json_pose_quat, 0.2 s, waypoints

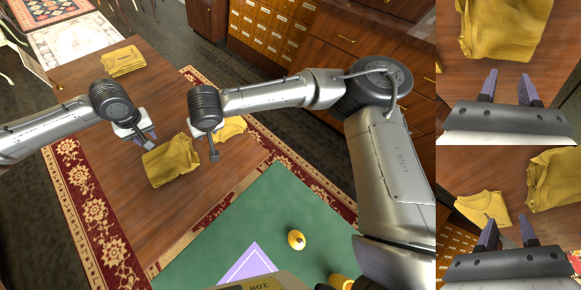R 480 -16 151, 26 2 -97, -25 97 -5, 40. L 502 190 138, 1 0 -100, -35 94 0, 40. Base. Head -10 64. Camera 221 -11 570, 43 -8 -90, -17 -98 0
{"right": {"position": [0.480, -0.016, 0.151], "rotation": [0.130, -0.129, 0.983, -0.009], "gripper": 0.040}, "left": {"position": [0.502, 0.190, 0.138], "rotation": [0.003, -0.179, 0.984, 0.001], "gripper": 0.040}, "base": [0.000, 0.000, 0.000], "head": [-0.175, 1.116]}

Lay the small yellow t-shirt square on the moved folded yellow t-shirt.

{"right": {"position": [0.457, -0.009, 0.153], "rotation": [0.084, -0.157, 0.984, 0.001]}, "left": {"position": [0.503, 0.189, 0.138], "rotation": [0.007, -0.175, 0.985, 0.000]}, "head": [-0.178, 1.116]}
